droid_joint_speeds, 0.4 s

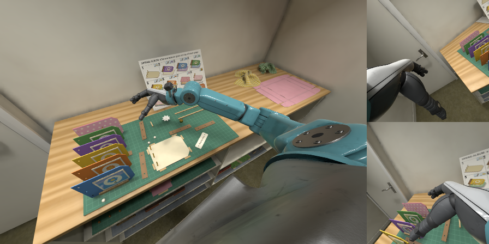R joints 37 48 -34 110 63 -36 68, 544 -138 232, 13 89 -44, 99 -14 0, 96, tips 15 -12 123, 21 106 124, 4 106 125. L joints 0 88 51 121 93 -98 29, 361 417 413, 0 0 -100, -100 0 0, 96, tips 15 12 123, 21 -106 124, 4 -106 125. Torso joints 336. Base. Head -37 47. Camera 122 -48 572, 54 -41 -73, -60 -80 0

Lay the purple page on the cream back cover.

[-0.19, 0.11, 0.07, 0.10, -0.02, 0.16, 0.01, 0.00, 0.000, 0.000, 0.000, 0.000, 0.000, 0.000, 0.000, 0.000, 0.000, 0.00, 0.00, 0.00, 0.00, 0.00, 0.00, 0.00, 0.00, 0.000, 0.000, 0.000, 0.000, 0.000, 0.000, 0.000, 0.000, 0.000, 0.000, 0.000, 0.000, 0.000, 0.00, 0.00]
